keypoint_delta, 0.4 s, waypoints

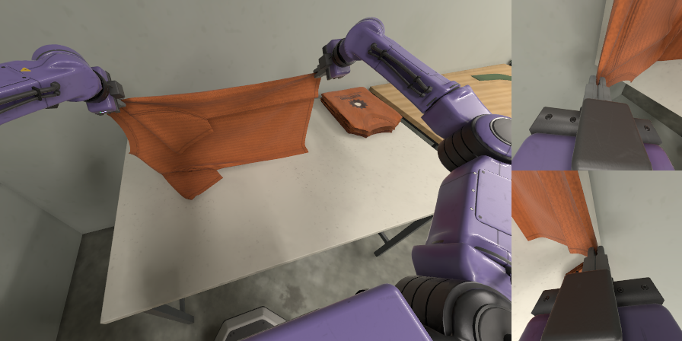R 214 316 700, -22 69 69, -20 -72 66, 5. L -388 314 517, -21 69 69, 20 73 -66, 5. Base. Head -17 50. Camera 649, 0 76 64, 100 0 0

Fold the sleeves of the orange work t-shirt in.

R490542531498494507497485510 L489542531499494507498485510 B500500500
